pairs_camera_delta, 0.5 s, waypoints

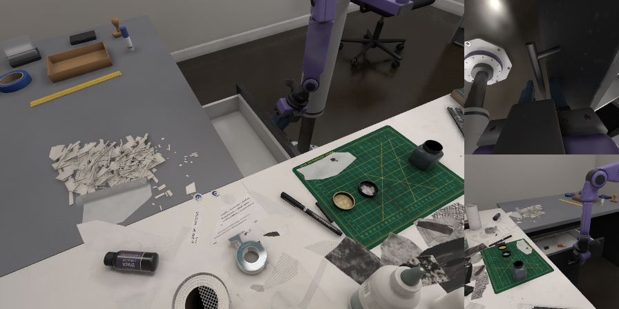R 162 -102 947, -34 54 77, -88 11 -46, 32. Camera 691, -8 -65 -75

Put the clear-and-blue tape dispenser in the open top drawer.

position x=+7 y=-25 z=-44 rotation rx=-1.1 ry=+0.5 rz=+0.3
